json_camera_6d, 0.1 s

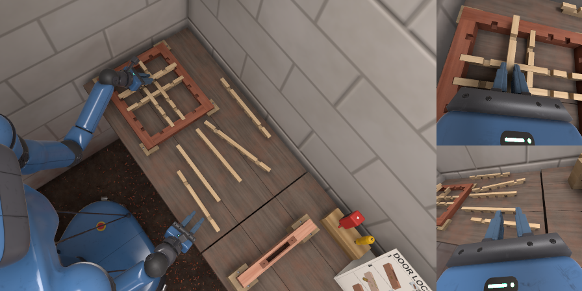R -78 261 1325, 54 -54 64, 78 61 -15, 28. L -302 -286 1594, 51 -14 85, 60 77 -23, 15. Base. Camera 1482, 9 -34 -94
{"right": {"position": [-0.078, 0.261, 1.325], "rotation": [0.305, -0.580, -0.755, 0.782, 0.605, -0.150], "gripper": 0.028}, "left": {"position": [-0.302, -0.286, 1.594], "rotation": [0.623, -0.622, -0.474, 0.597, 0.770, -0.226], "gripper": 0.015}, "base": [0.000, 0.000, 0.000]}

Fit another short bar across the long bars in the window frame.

{"right": {"position": [-0.078, 0.261, 1.325], "rotation": [0.305, -0.580, -0.755, 0.782, 0.605, -0.150], "gripper": 0.028}, "left": {"position": [-0.302, -0.284, 1.597], "rotation": [0.621, -0.624, -0.473, 0.600, 0.768, -0.225], "gripper": 0.000}, "base": [0.000, 0.000, 0.000]}
